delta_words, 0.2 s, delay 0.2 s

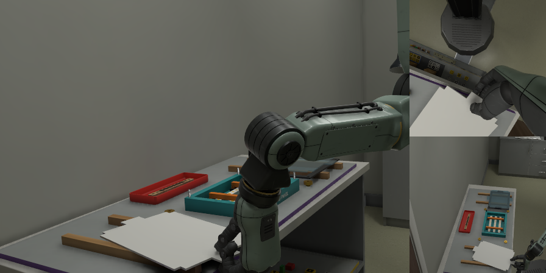R 20 334 783, -58 50 64, 34 86 -37, 17, tips 19 38 149, 30 74 150, 8 74 150, -14 48 79. Base. Camera 370, -1 15 99, 100 6 0

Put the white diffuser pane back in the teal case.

R right 0 close 13t500507500i500492500m500493500r500500500 B500500500
